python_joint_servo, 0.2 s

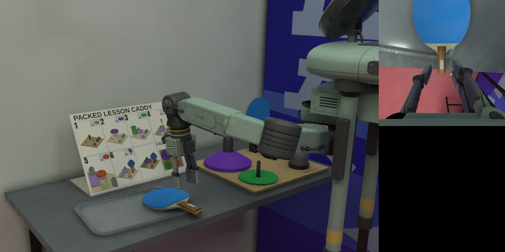R joints -102 102 81 110 71 98 -1, 527 310 113, -8 -5 -99, -15 -99 7, 46. Torso joints 605. Base. Camera -317 1322 643, 61 -75 -26, -77 -63 0
arm.servo_j([-1.776, 1.786, 1.419, 1.921, 1.248, 1.711, -0.024])
arm.gripper.move(0.046)
torso.move(0.605)
base.move(0.000, 0.000, 0.000)

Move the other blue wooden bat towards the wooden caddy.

arm.servo_j([-1.789, 1.745, 1.468, 1.960, 1.303, 1.663, -0.034])
